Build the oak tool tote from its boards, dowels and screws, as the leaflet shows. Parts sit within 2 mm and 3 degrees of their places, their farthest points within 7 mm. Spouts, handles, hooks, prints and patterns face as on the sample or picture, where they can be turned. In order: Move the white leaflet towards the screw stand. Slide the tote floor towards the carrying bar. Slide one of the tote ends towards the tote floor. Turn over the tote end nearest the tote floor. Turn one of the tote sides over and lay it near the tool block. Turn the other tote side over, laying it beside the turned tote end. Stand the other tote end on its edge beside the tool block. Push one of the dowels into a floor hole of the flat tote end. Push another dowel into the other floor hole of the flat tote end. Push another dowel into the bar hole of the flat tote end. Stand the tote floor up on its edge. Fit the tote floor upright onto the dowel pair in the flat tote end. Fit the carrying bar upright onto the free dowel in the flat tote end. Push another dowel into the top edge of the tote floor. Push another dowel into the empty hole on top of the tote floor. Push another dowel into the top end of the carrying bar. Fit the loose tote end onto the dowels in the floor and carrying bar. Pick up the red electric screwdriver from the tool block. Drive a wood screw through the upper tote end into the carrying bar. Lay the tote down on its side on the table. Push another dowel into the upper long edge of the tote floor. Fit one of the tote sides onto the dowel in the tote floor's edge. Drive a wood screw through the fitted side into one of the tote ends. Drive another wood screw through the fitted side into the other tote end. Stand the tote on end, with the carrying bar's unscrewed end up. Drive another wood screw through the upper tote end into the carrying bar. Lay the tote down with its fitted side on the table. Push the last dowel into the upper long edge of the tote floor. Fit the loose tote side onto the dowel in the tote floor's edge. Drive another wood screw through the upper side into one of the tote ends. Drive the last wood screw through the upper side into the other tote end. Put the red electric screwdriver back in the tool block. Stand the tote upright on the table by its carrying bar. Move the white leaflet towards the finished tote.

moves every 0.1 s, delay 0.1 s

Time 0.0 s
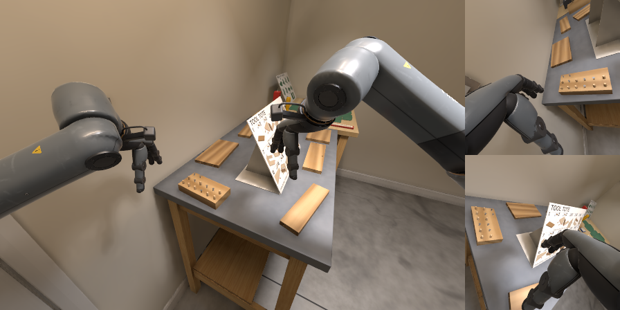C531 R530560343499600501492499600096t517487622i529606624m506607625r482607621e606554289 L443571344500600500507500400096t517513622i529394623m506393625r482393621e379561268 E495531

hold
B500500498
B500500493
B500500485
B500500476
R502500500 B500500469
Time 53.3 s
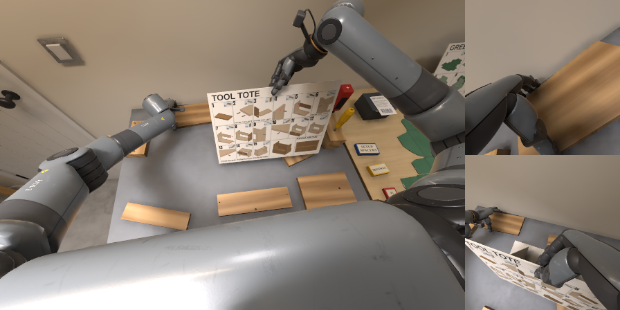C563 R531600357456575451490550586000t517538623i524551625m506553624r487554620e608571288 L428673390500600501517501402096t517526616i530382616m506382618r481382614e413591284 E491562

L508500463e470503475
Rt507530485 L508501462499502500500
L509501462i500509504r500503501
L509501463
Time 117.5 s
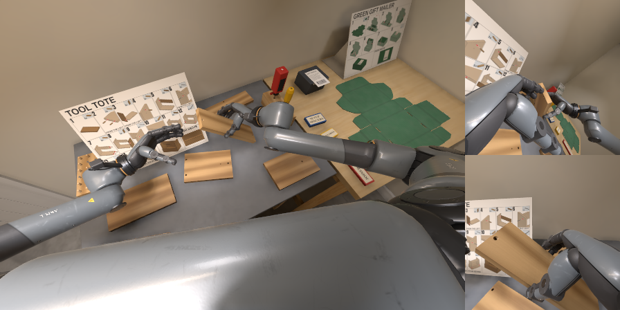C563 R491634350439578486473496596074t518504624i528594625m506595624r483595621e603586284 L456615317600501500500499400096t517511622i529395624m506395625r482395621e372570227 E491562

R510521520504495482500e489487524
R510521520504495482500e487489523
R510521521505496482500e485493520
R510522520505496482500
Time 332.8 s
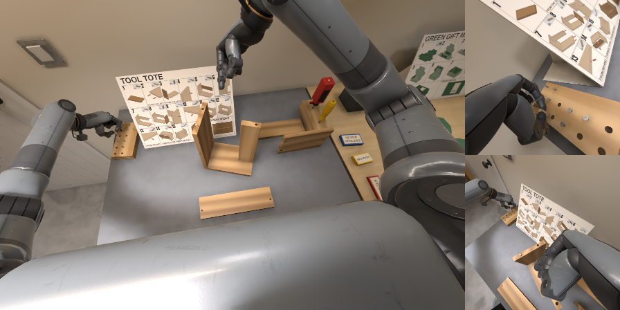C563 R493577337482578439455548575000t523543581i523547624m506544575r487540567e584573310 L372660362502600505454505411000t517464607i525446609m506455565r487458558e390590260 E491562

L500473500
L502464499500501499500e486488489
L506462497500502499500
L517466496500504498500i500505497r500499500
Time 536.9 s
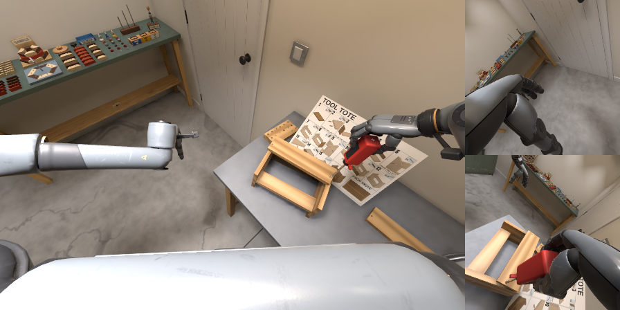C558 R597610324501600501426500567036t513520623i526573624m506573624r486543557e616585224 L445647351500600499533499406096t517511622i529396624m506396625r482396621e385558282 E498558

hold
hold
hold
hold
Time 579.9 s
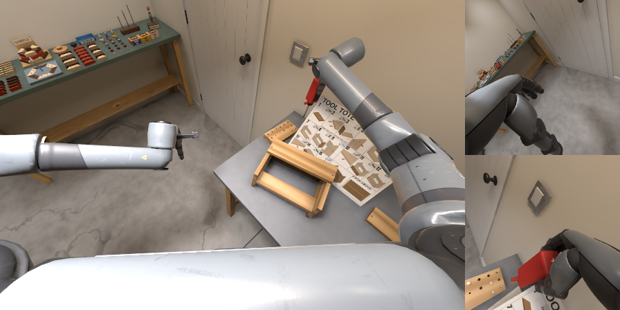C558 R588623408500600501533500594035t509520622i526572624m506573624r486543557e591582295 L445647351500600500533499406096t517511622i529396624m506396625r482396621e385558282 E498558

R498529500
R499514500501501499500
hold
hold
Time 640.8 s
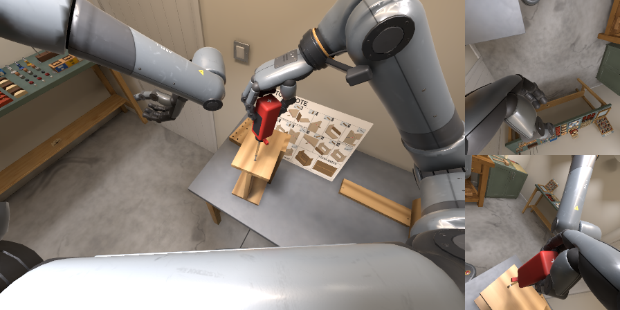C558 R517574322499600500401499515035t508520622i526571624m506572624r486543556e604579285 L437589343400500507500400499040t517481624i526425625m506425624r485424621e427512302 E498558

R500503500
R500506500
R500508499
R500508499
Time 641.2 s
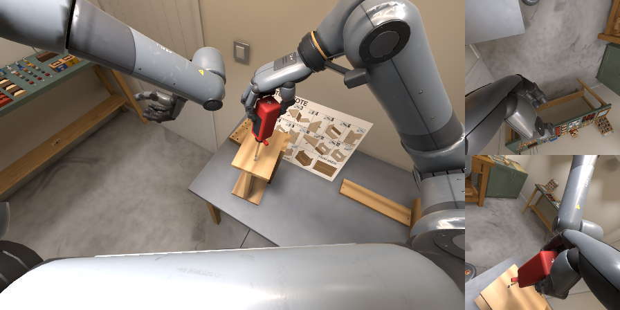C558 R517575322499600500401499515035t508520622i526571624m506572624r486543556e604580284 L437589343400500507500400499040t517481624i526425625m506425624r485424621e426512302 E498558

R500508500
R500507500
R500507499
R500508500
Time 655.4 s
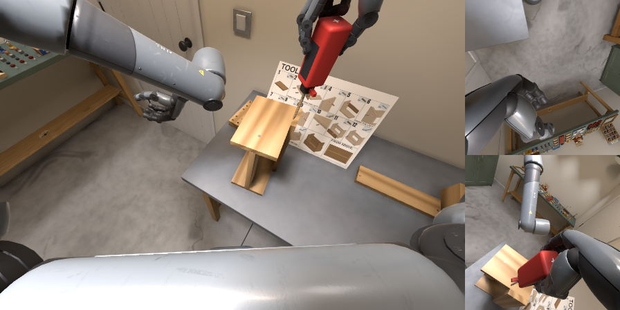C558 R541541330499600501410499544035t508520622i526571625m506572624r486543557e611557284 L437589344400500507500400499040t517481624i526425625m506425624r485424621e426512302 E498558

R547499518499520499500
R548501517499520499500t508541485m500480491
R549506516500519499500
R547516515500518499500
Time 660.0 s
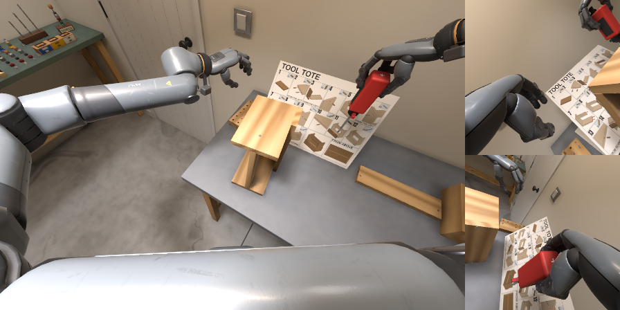C558 R589576347500600500457500590035t507520622i526571625m506572624r486543556e620576253 L507593383548582532433558454040t517481624i526425625m506425624r485424621e401558298 E498558

L500500500500500499500
hold
hold
L498499499500500499500
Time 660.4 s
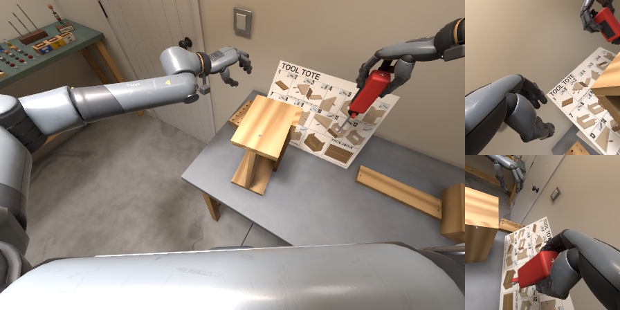C558 R589575347500600500457500590035t507520622i526571625m506572624r486543556e620576254 L507592383550581532434559454040t517481624i526425625m506425624r485424621e401558298 E498558

L496495500501501495500
L492489500502502490500
L487483500503503486500
L482477499504503482500
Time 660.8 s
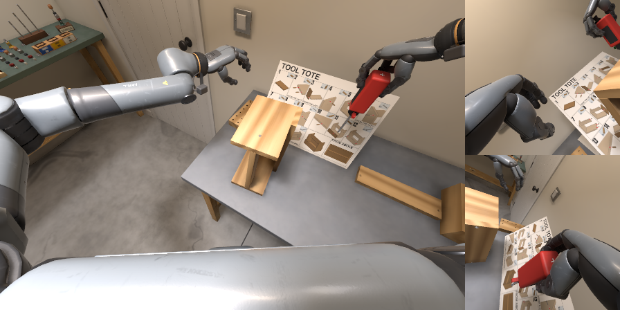C558 R589575347500600500457500590035t507520622i526571625m506572624r486543556e620576253 L505590383556576532438564456040t517481624i526425625m506425624r485424621e399558297 E498558

L476473498505504479500
L471470495506504478500
L467468493507504477500e485495486
L465469491507504478500e487495488
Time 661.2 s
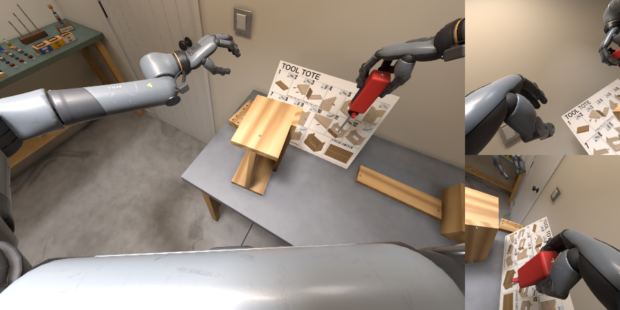C558 R589575347500600500457500590035t507520622i526571625m506572624r486543556e620576253 L497578383577555533457583464040t517481624i526425625m506425624r485424621e394555292 E498558

L465471491507504481500e489494489
L469476491506504484500e492495492
L476483492505503488500e494495493
L485489494503502492500
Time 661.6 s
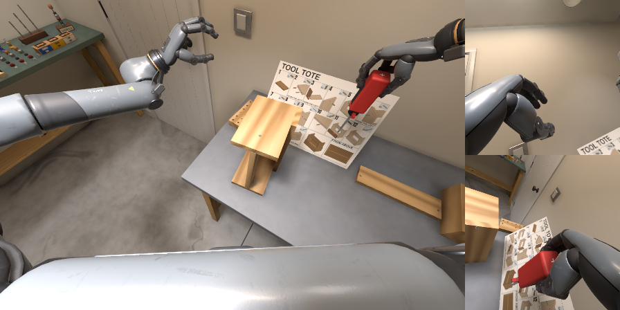C558 R589575347500600500457500590035t507520622i526571625m506572624r486543556e620576254 L483565379590528533481594473040t517481624i526425625m506425624r485424621e389553287 E498558

L494495497
hold
hold
hold
L497500498501500500500
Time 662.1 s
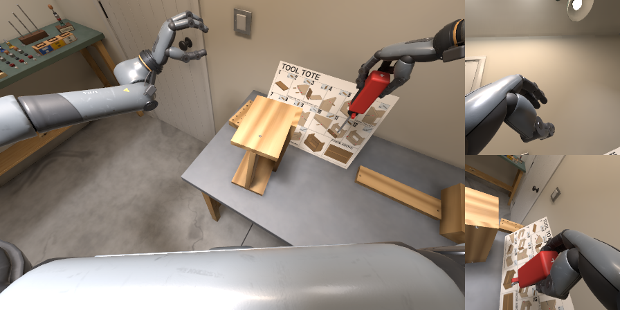C558 R589576347500600500457500590035t507520622i526571625m506572624r486543556e620576253 L479562378593520532487596476040t517481624i526425625m506425624r485424621e388553286 E498558

L489498494503501498500
L477497486505504495500
L465496477507507494500
L457497467508510493500
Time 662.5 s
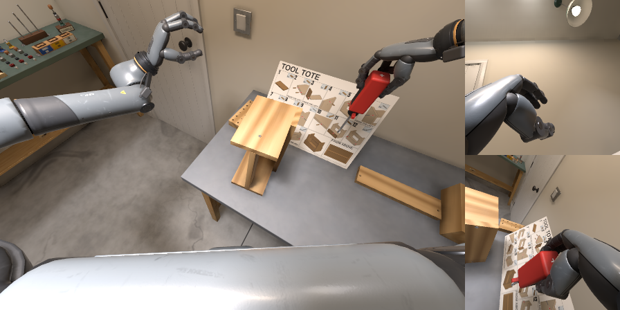C558 R589576347500600500457500590035t507520622i526571625m506572624r486543556e620576253 L474561375594516530490598480040t517481624i526425625m506425624r485424621e386553284 E498558

L451498458509513493500
L449501451509516494500
L451503449507517495500
L456505451505517497500
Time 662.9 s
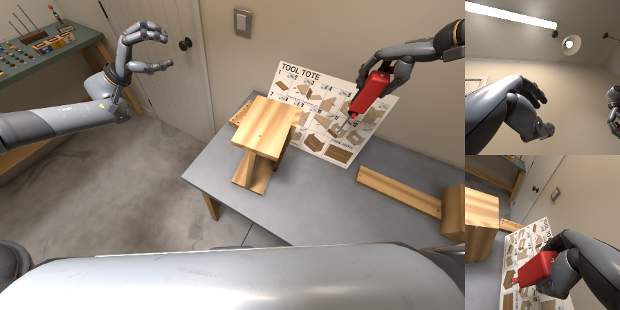C558 R589576347500600500457500590035t507520622i526571625m506572624r486543556e620576253 L454560358599504515497600493040t517481624i526425625m506425624r485424621e380553275 E498558

L465504458504515498500
L476503470503511499500
L488502484
L496501495500503500500e500498502
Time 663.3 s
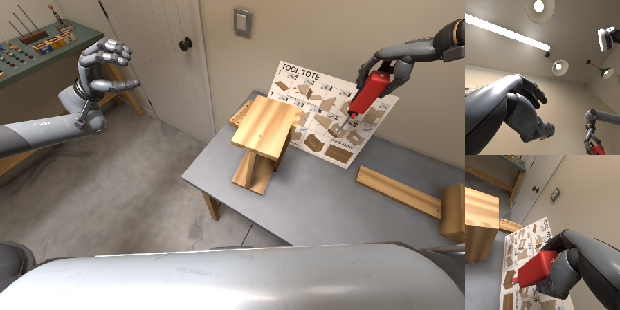C558 R589576347500600500457500590035t507520622i526571625m506572624r486543556e620576254 L439562341600500496500600500040t517481624i526425625m506425624r485424621e376551268 E498558

Le501498504
hold
hold
L513507499t500502500i500498500m500498500r500498500
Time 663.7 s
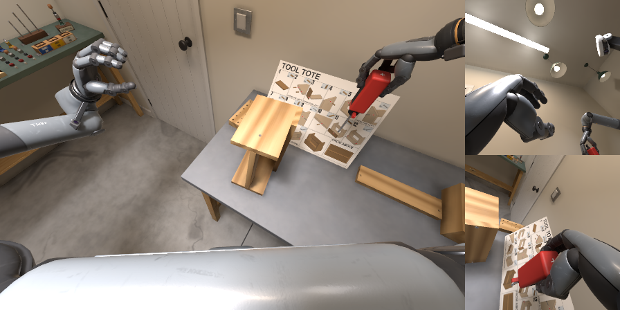C558 R589575347500600500457500590035t507520622i526571625m506572624r486543556e620576253 L438561339600500494500600500040t517481624i526425625m506425624r485424621e376550268 E498558

L528515500
L541521502t500502500
L547525503
L549527502
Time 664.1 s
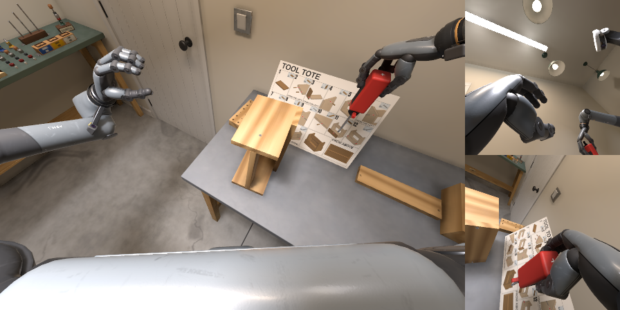C558 R589575347500600500457500590035t507520622i526571625m506572624r486543556e620576254 L448567340600500493500600500043t517483624i526424625m506423624r485423621e378554272 E498558

L549527501e515517520
L549526501
L548525502
Rt510541486m500479491 L548527502
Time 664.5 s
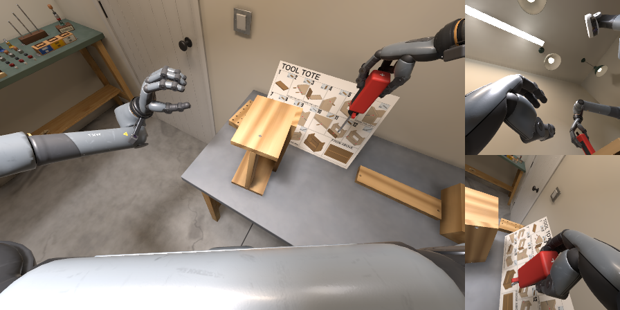C558 R589575347500600500457500590035t507520622i526571625m506572624r486543556e620576253 L469579340600500493500600500044t517483624i526423625m506423624r485423621e385563280 E498558

L549526502
L548526502e527522518
L545525501e528520517
L537520501
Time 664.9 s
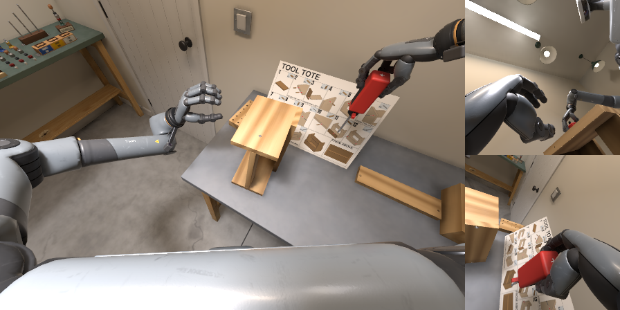C558 R589576347500600500457500590035t507520622i526571625m506572624r486543556e620576253 L490590341600500493500600500044t517483624i526423625m506423624r485423621e395574288 E498558

L528515501
L514507500
L504502499
hold
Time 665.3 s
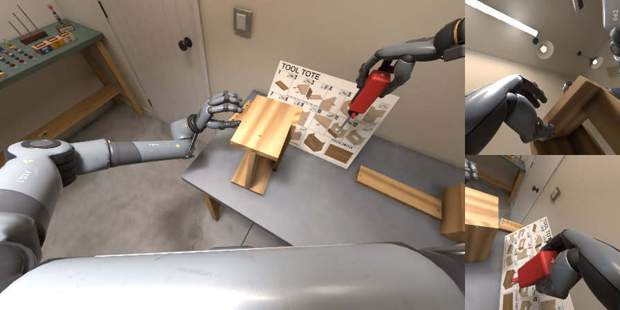C558 R589575347500600500457500590035t507520622i526571625m506572624r486543556e620576253 L503596342600500493500600500044t517483624i526423625m506423624r485423621e404579292 E498558

hold
hold
hold
L510500499
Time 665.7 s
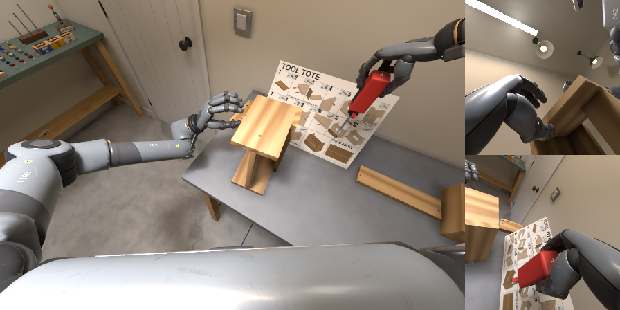C558 R589575347500600500457500590035t507520622i526571625m506572624r486543557e620576254 L503596342600500494500600500044t517483624i526423625m506423624r485423621e404579292 E498558

L520501499500500499500
L524500498
L522500498
L519500499
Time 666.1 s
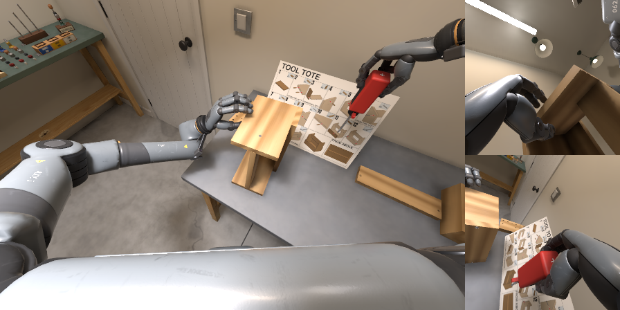C558 R589575347500600500457500590035t507520622i526571625m506572624r486543557e620576253 L511597341600499494501600500044t517483624i526423625m506423624r485423621e408582293 E498558

L515500499
L508499499
L503499499
hold
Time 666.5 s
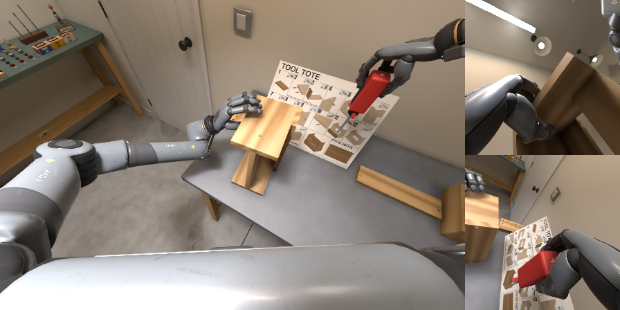C558 R589575347500600500457500590035t507520622i526571625m506572624r486543557e620576253 L516597341600499494501600500044t517483624i526423625m506423624r485423621e412583295 E498558

hold
Lt500497500i500503500m500503500r500503500
Lt500495500i500505500m500505500r500505500
Lt500495500m500505500
Lt500495500i500505500m500505500r500505500
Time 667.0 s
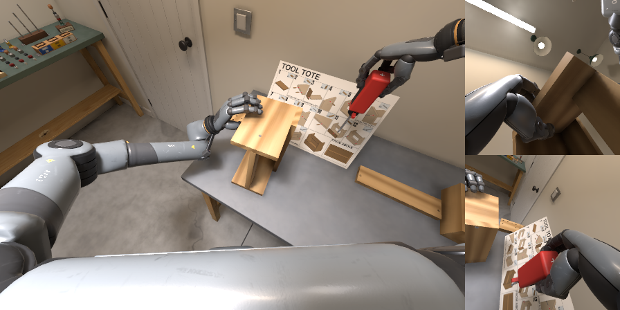C558 R589575347500600500457500590035t507520622i526571625m506572624r486543557e620576253 L516597341600499494501600500039t517481624i526426625m506425624r485425621e412583295 E498558

Lt500496500i500505500m500505500r500505500
Lt500496500i500505500m500505500r500505500
Lt500496500i500505500m500505500r500505500
Lt500496500i500505500m500505500r500505500
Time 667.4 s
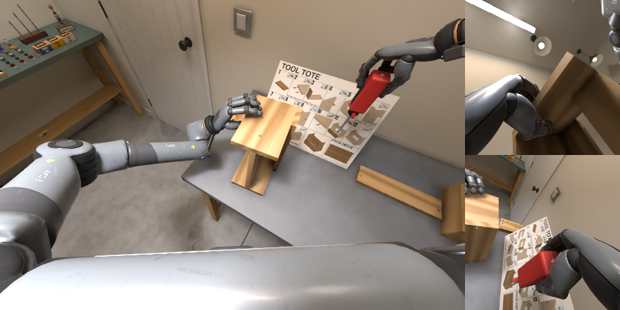C558 R589575347500600500457500590035t507520622i526571625m506572624r486543557e620576254 L516597341600499494501600500027t517476624i525432625m506432624r485431621e412583295 E498558

Lt500496500i500505500m500505500r500505500
Lt500496500i500505500m500505500r500505500
Lt500495500i500501500m500501500r500505500
Lt500495500m500499500r500499500
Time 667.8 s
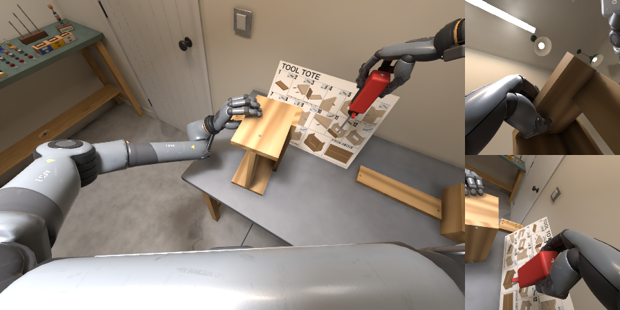C558 R589575347500600500457500590035t507520622i526571625m506572624r486543557e620576254 L516596341600499494501600500017t517471624i525437625m506437625r486437621e412583295 E498558

Lt500495500i500499500r500499500
Lt500499500i500502500m500501500r500501500
Lt502485495i499512497m500507498r500504499
Lt504470486i498521492m500511495r500506498
Lt506460478i498526488m500514494r501508497
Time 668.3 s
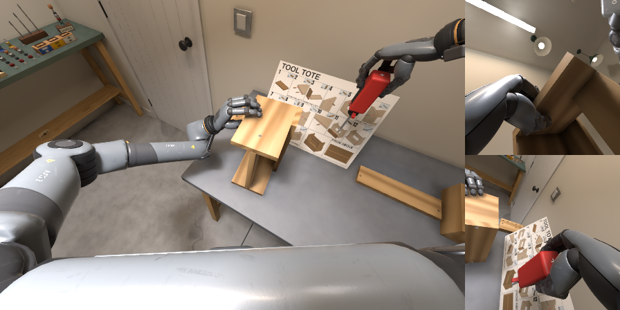C558 R589575347500600500457500590035t507520622i526571625m506572624r486543557e620576254 L516596341600499494501600500011t517466623i525438625m506438625r486438621e412583295 E498558

Li498525488m500513494
Lt506461478i498526488m500514494
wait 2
L505495497502500504500e497490504
L511490495504500509500
L516487493505501512500
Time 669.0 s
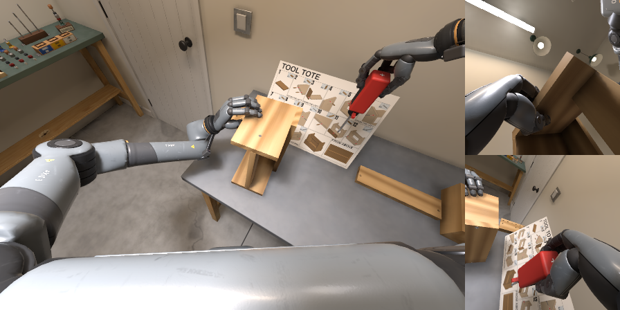C558 R589575347500600500457500590035t507520622i526571625m506572624r486543557e620576253 L517596341600501494499600501009t516465623i525439625m506439624r486439621e411582295 E498558

L517486491506500513500
L518485491507500513500t507459477i498524489m500511495
L516485492506500512500
L509478495505501510500
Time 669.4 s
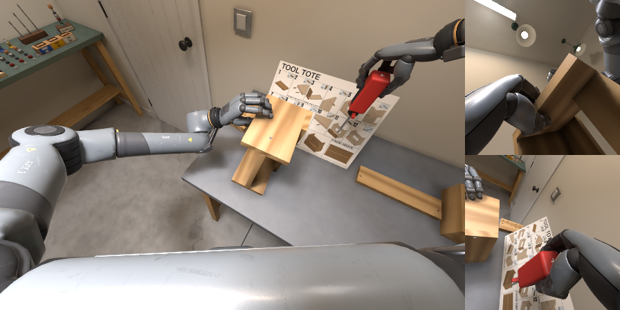C558 R589576347500600500457500590035t507520622i526571625m506572624r486543557e620576253 L524593337598521494480598509010t516467624i525441624m506441624r486442620e408574297 E498558

L497472499504502507500i498522490m500509496r500502499
L480476506503505503500
L466487512501507500500
L460493516500508499500
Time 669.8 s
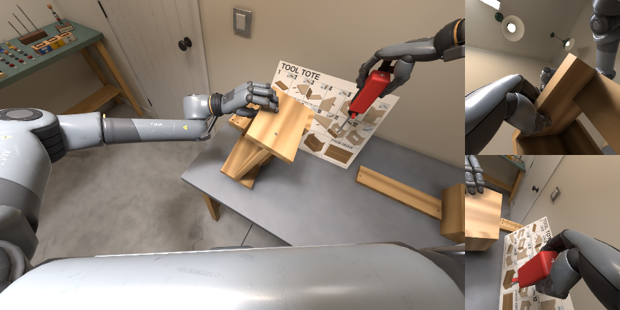C558 R589576347500600500457500590035t507520622i526571625m506572624r486543557e620576253 L523586337594532492469594516010t517468624i525442624m506442624r486442620e405565298 E498558

L460495517501508499500e502488505
L460498518501508499500
L465501515500508500500
L483507504502506502500
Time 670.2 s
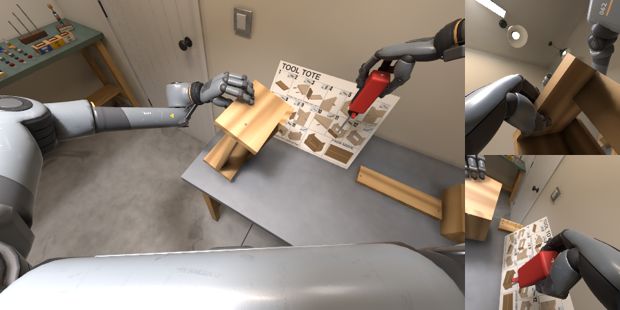C558 R589576347500600500457500590035t507520622i526571625m506572624r486543557e620576253 L507586344593532482471594519010t517468624i525442624m506442624r486442620e405560299 E498558

L503510491505503505500
L520507481507501508500
L528501477509500511500
L531502476509500512500
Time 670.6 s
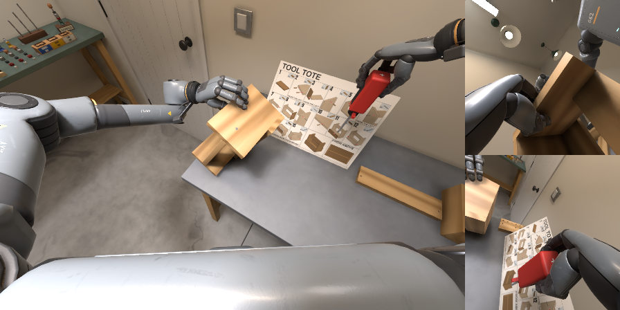C558 R589575347500600500457500590035t507520622i526571625m506572624r486543557e621576253 L507590343589540479465590527009t516467623i525441625m506441624r486441620e406559300 E498558

L530504478509500511500e501483502
L529505478508500511500
L529507477508500512500
L529509477509500512500t507458476i498524488m500510495r500502500
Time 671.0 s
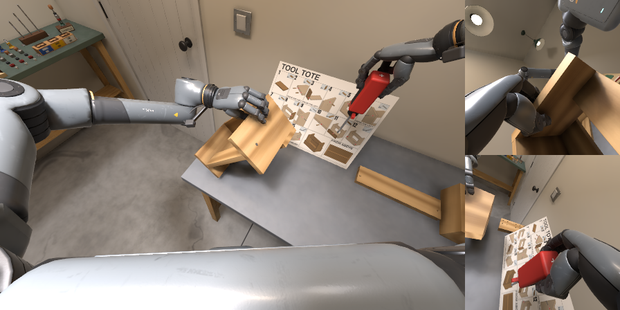C558 R589576347500600500457500590035t507520622i526571625m506572624r486543557e620576253 L519594333580558486450578538009t517467623i525441625m506441624r486441620e406553301 E498558

L528510477509501511500
R500498499 L527512478509501511500
L527513478509500511500
L526515479509500512500
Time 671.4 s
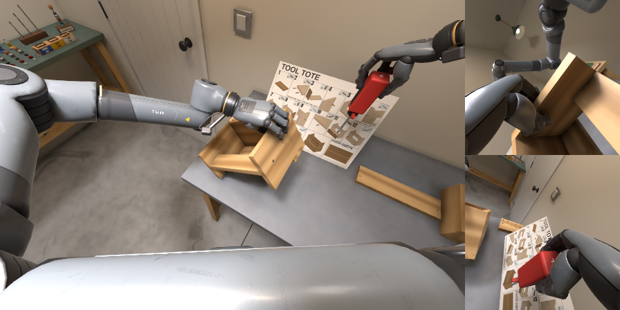C558 R589576347500600500457500590035t507520622i526571625m506572624r486543557e620576253 L531599324569572494438563547009t517466623i525440625m506441624r486441620e411549304 E498558

L525517479508500512500t507458477r500504499
L524518480509500511500
Rt509541486i498477492m500479490 L523520480509501511500
L522521481509501512500
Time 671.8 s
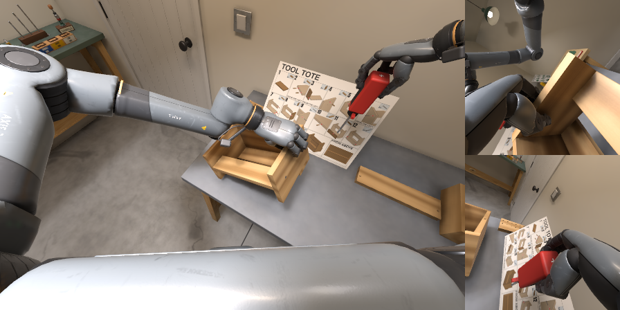C558 R589576347500600500457500590035t507520622i526571625m506572624r486543557e620576253 L542609316555583505429544554009t517466623i525440625m506440624r486441621e421545308 E498558

L522522482509500512500
L520522483508500511500
L518522484508500510500
L515521487508500509500
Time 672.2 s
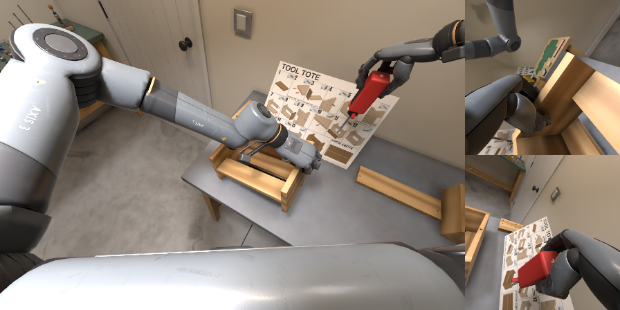C558 R589576347500600500457500590035t507520622i526571624m506572624r486543556e620576253 L550620309540590516423524559009t517466623i525440625m506440624r486441621e436540311 E498558

L512519489507500508500
L509514491505500506500
L507510493504500505500
L505509494503500504500
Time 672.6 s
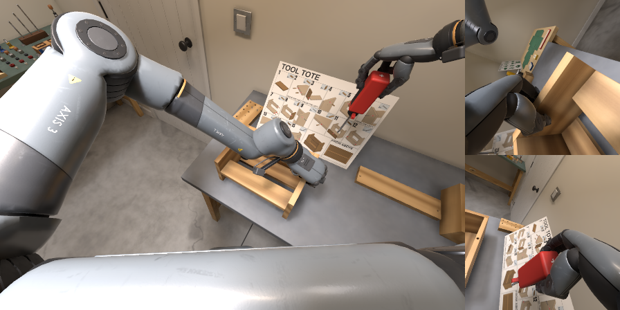C558 R589576347500600500457500590035t507520622i526571624m506572624r486543556e620576253 L556630305529592525421508561009t517466623i525440625m506440624r486441621e450538311 E498558

L505509494503500503500
L503505495502500502500
hold
hold
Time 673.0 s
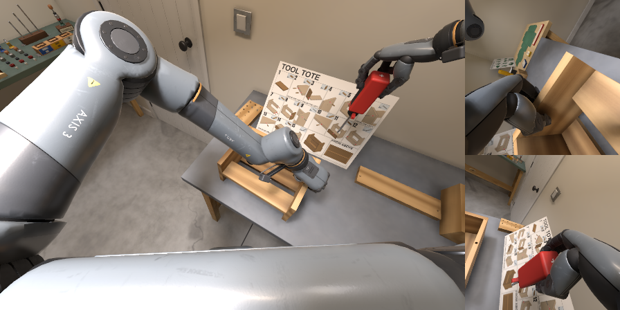C558 R589576347500600500457500590035t507520622i526571624m506572624r486543556e620576253 L557634304524593529421502561009t517466623i525440625m506440624r486441621e457537310 E498558

hold
hold
hold
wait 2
L500500499t504473489i499515494m500507497r500503499
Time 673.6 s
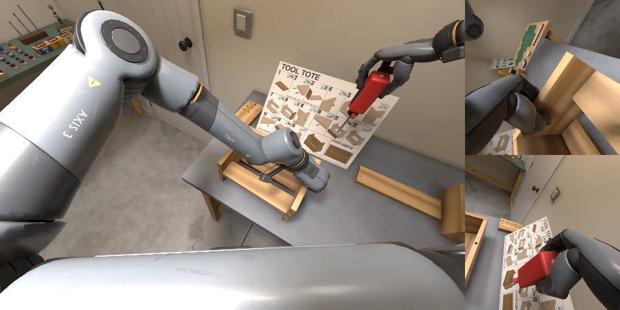C558 R589576347500600500457500590035t507520622i526571624m506572624r486543556e620576253 L558634304524593528421502561009t517466623i525440625m506440624r486441621e457537310 E498558

Lt501495499i500503499m500501500r500501500
Lt500501500i500499500m500499500r500499500
Lt500501500i500499500m500499500r500498500
L498498500t500501499i500499499m500499499r500498499
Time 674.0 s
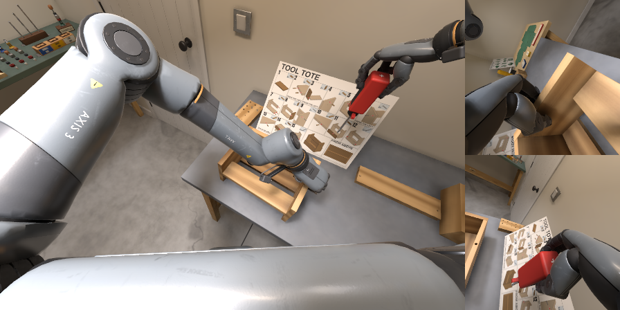C558 R589576347500600500457500590035t507520622i526571624m506572624r486543556e620576253 L558635303524593528421502561013t517468624i525439625m506439625r486439621e457538310 E498558

Lt500502499i500498499m500498499r500498500
Lt500507500i501494500m500493500r499494500
Lt500511501i501487500m500486500r499489500
Lt500511501r499489500
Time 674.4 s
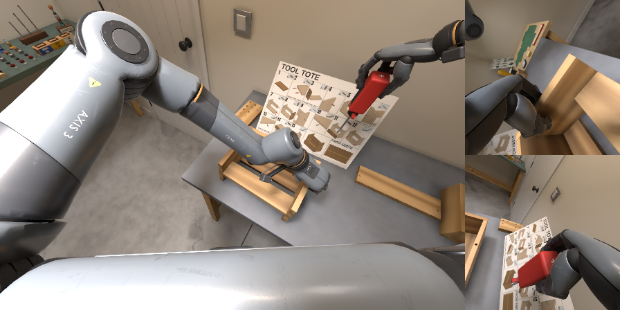C558 R589576347500600500457500590035t507520622i526571624m506572624r486543556e620576253 L558634304524593529421502561019t517471623i525435625m506435624r486436621e457537310 E498558

Lt500507500i501494500m500494500
hold
Lm500501500
hold
